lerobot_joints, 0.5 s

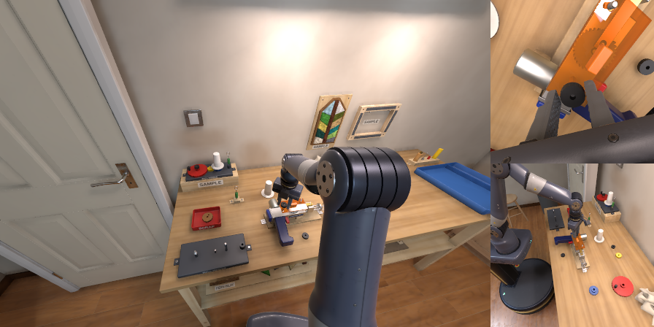R joints -8 34 83 1 63 -151, 521 65 930, 0 1 -100, -37 -93 -1, 31. Torso joints 460. Base. Camera 28 166 1501, 80 12 -59, 14 -99 0
{"j1.pos": -7.8, "j2.pos": 34.1, "j3.pos": 83.0, "j4.pos": 0.6, "j5.pos": 62.7, "j6.pos": -150.8, "grip.pos": 28, "t1.pos": 460.0, "forward.pos": 0.0, "left.pos": 0.0, "turn_left.pos": 0.0}

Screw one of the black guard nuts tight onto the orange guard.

{"j1.pos": -7.8, "j2.pos": 34.0, "j3.pos": 83.0, "j4.pos": 0.5, "j5.pos": 62.7, "j6.pos": -168.4, "grip.pos": 0, "t1.pos": 460.0, "forward.pos": 0.0, "left.pos": 0.0, "turn_left.pos": 0.0}
